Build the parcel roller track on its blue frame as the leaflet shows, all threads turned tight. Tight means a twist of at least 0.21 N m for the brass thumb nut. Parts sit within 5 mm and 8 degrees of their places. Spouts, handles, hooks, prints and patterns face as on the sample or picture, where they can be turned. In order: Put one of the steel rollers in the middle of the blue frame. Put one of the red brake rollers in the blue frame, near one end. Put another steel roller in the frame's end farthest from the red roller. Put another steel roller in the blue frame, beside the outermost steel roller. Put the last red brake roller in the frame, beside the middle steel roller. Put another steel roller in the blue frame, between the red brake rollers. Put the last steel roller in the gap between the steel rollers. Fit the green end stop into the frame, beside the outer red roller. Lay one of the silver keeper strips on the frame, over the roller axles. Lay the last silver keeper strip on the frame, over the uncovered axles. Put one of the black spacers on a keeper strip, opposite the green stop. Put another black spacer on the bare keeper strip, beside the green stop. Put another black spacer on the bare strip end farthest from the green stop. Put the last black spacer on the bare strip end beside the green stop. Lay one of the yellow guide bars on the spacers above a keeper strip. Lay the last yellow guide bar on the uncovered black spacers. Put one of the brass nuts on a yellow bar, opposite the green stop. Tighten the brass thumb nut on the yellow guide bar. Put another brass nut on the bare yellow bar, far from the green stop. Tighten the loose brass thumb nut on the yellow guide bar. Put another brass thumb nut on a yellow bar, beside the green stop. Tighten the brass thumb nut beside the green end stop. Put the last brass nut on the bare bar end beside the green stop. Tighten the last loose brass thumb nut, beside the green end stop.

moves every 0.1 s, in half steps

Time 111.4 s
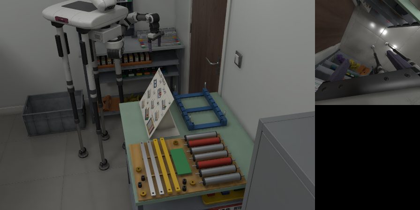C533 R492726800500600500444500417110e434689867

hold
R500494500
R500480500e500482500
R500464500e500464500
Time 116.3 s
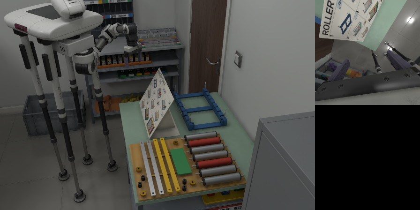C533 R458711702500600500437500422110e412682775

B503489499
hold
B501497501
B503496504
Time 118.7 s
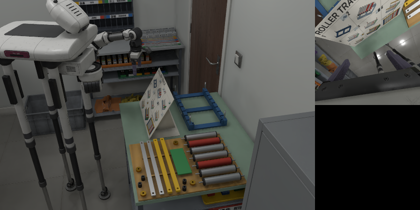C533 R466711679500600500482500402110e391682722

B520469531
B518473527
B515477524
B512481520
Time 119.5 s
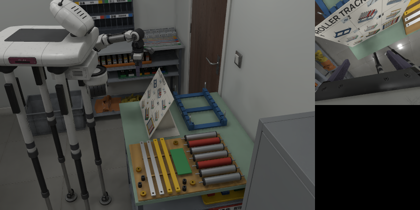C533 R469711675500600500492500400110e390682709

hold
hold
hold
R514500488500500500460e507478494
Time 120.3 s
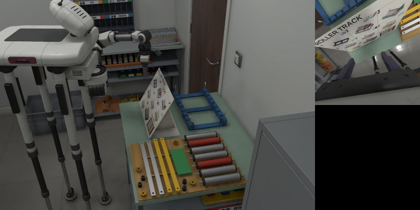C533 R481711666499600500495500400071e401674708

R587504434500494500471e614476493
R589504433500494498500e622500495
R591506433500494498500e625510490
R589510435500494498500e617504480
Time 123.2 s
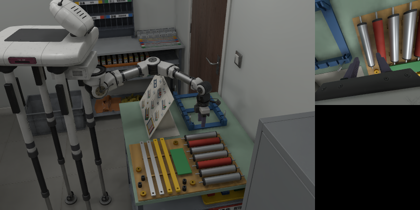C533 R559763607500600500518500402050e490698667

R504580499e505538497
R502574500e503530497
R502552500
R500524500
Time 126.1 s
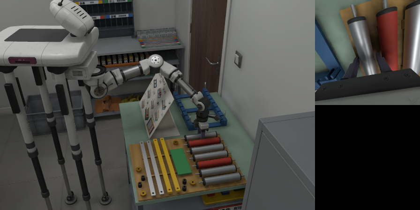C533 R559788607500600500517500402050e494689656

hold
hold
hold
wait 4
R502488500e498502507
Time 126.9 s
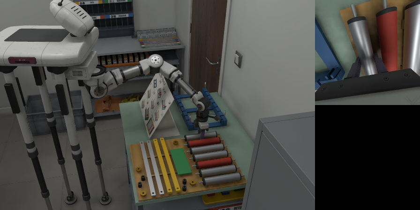C533 R559788607500600500517500402037e494689656

R502472500e494502516
R500446502
R500424508
R502410526
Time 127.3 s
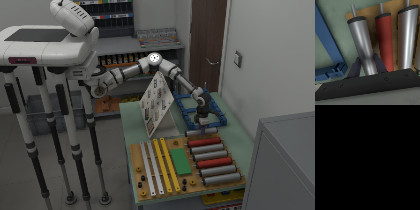C533 R559779608500600500517500402037e492686659

R503412547e473472540
R505426573
R506442591
R506458603
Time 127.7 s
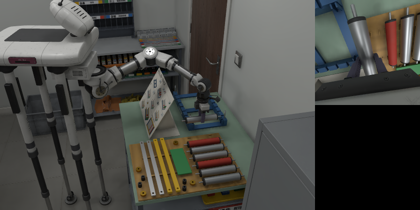C533 R560764619500600500517500402037e486681668

R505468608e468490545
R508478611e472492538
R509482613e472500538
R507488614e472506538
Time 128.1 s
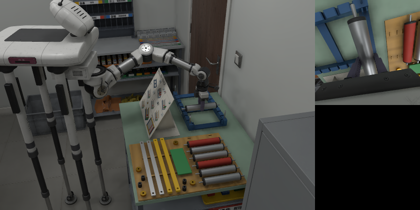C533 R562758644499600500517500402037e479680677

R507492614e477508532
R507494614e482512527
R507496614500498500500e485516524
R508502611e490522519
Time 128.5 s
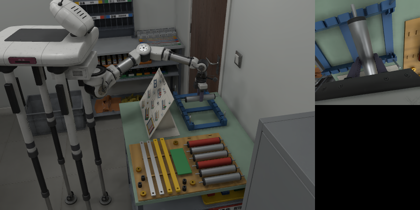C533 R563757665499600500518500402037e475683683

R506508603e495522514
R505514579
R504512550
R502508524502500500500
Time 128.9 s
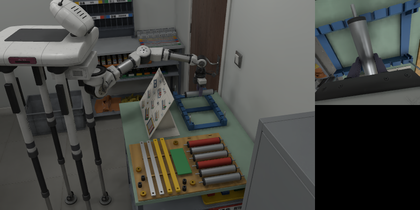C533 R565760685499600500518500402037e475688685

hold
hold
hold
R500512498
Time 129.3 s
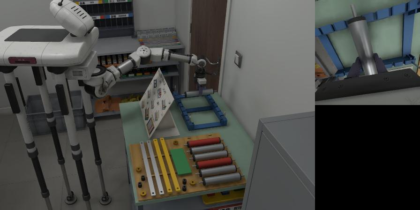C533 R565760686500600500518501402037e475688685

R500530498
R498554499
R498568499e505530503
R495572497e505530503
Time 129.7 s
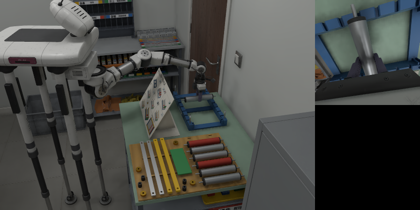C533 R564772686499600500518500402037e476693686

R497568497e506530501
R498556499
R500544498
R500528500
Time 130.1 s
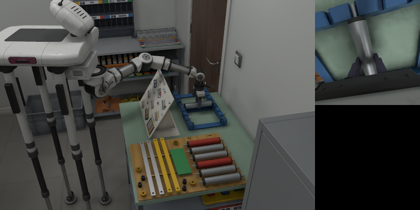C533 R564783685499600500518500402037e477699686

R500516500
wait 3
R500500500500500500510
R500500500500500500506
hold
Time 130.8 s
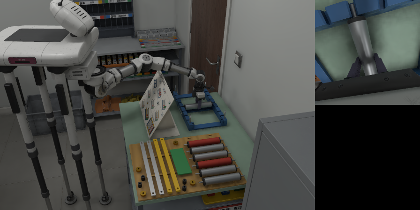C533 R564785685499600501518501402037e477701686

hold
hold
hold
hold
hold
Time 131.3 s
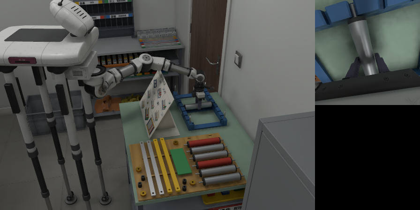C533 R564785685499600501518501402043e477701686

R500490500
R500476498
R500458490
R498450474500500500505
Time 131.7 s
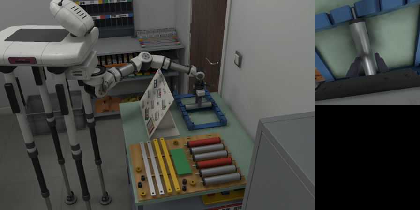C533 R564779684500600501518501402043e476698687

R499456445e502462491
R499472420e506462484
R499486402
R497494396
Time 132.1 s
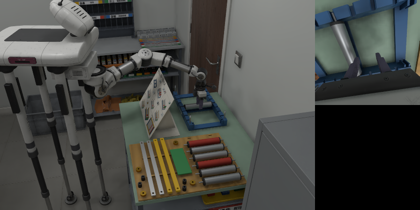C533 R564773667500600501518501402048e477691684

R497498394
R499498393e523486468
R499500393e526486463
R499500393e527490460
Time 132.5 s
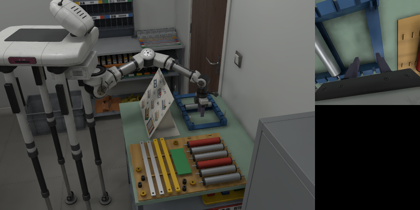C533 R563773645500600501518501402048e481689678

R497502394e527494459
R497500394500502500500e530496454
R497500394e529498452
R499500393e531500447
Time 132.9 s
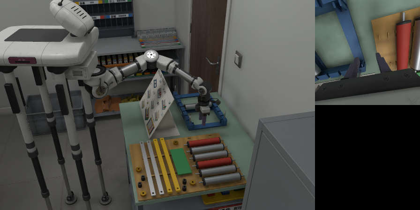C533 R562773623500600501518501402048e487688669

R499504393e530502443
R499506393e529506442
R498510398e527510442
R498516406e524516445
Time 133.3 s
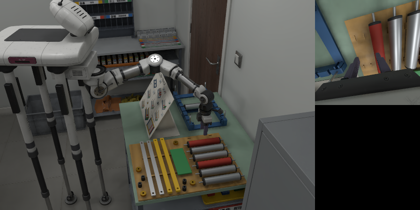C533 R562775601500600501518501402048e493689657

R498520431e518516456
R499518455
R501508479
hold
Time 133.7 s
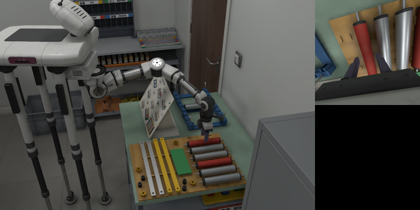C533 R562778593500600501518501402048e496691650

R500500500
hold
R500502500
R500512500
R500524500
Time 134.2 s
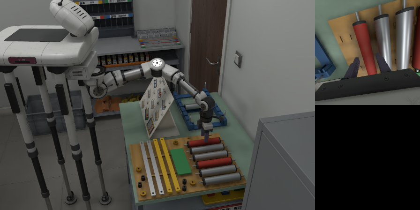C533 R562779593500600501517501402048e496692650

R498538500
R500546500
R500540502
R500526500e503512495
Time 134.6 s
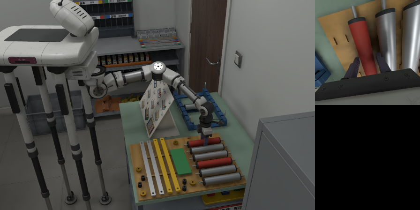C533 R562787593500600501517501402048e497697649

R500510502e503502495
Re498496500
R500500500
R500500500500500500479
R500500500
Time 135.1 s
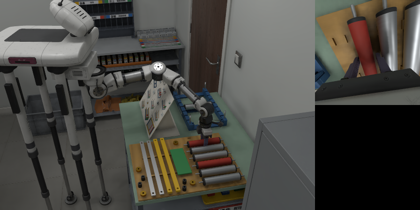C533 R562788593500600501517501402048e498697649

hold
hold
hold
hold
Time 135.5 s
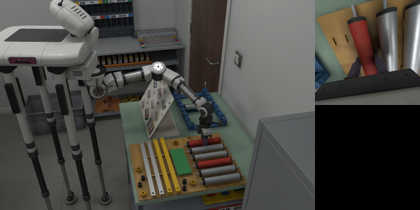C533 R562788593500600501517501402037e497697649

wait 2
R500488500
R500472500
R502446501
R503424503e491458506
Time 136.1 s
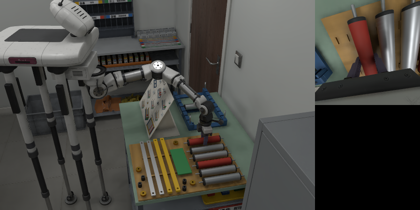C533 R562783593500600501517501402037e497695650

R508410515e488450509
R514406532e485454516
R524418556e485466522
R530436575e486478526
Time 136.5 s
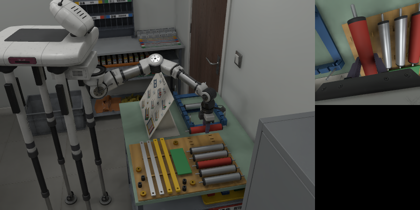C533 R565765599500600501517501402037e494686653

R534456591e487490530
R533472601500498500500e488500534
R526486607e486504536
R520496608e485508539
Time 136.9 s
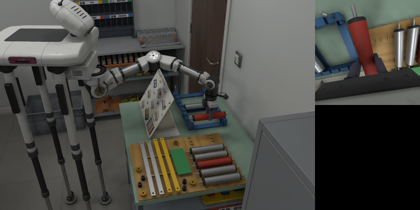C533 R571759619500600500518500402037e491685660

R510508609e482510544
R503522604e480514546
R495544592e484524543
R493560574e488532536
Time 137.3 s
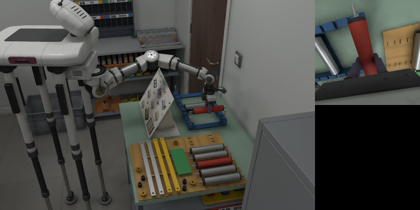C533 R572764641500600500518500402037e488688669

R494558545e493528522
R495542522e497518511
R498522507
hold
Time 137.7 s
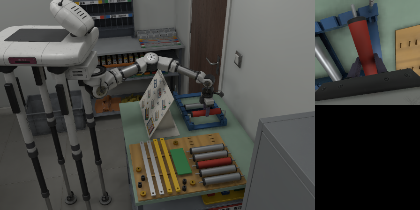C533 R571774647500600501518501402037e487693672

hold
hold
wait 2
R500512500
R500530500
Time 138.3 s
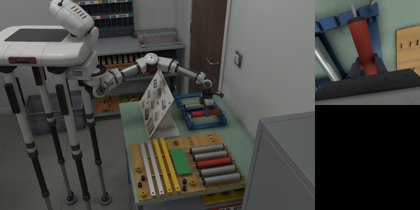C533 R571774647500600501518501402037e487694672

R498544500
R500546500
R500536500
R500522500
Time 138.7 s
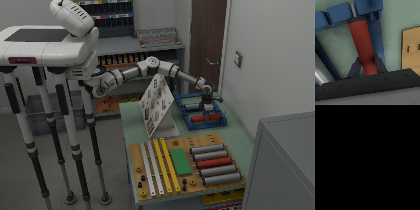C533 R571784647499600501518501402037e488699672

hold
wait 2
R500500498500500500510
R500500500500500500506
hold
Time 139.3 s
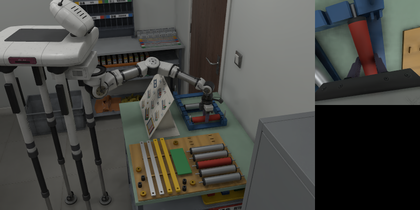C533 R571785647500600501518501402037e488700672

hold
hold
hold
hold
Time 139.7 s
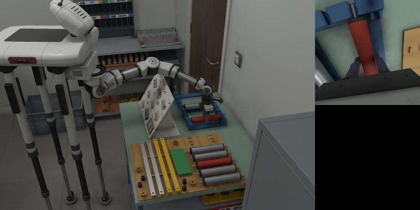C533 R571785647500600501518501402043e488700672

hold
R498488499e500484498
R497474497
R493458487
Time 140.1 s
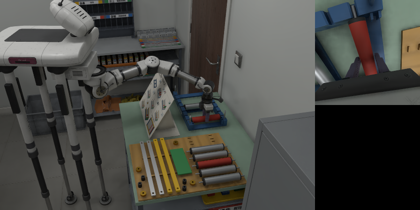C533 R571782647500600501518501402043e488698672

R485452473500500500505
R471458449
R457472426e492460500
R451486409e500464490
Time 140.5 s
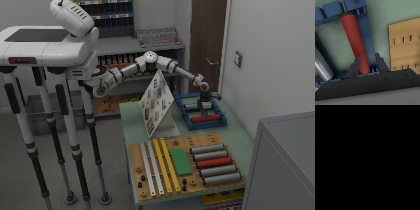C533 R567775640500600501518501402044e486690673

R451494401e504470483
R457498397e510480475
R465500397e516486465
R473500395e522494456
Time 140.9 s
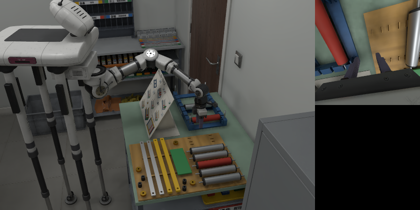C533 R557773617500600501518501402048e487685668

R480502392e525498449
R488504390e531506439
R496506390e533512430
R505510394e531518425
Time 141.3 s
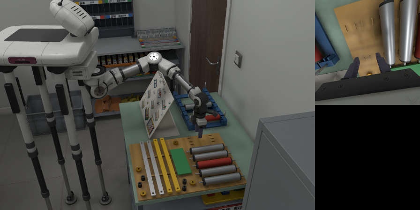C533 R554774594500600501518501402048e493686655

R510516403e529524425
R511518425500502500500e521526441
R509516453e513518460
R505510478
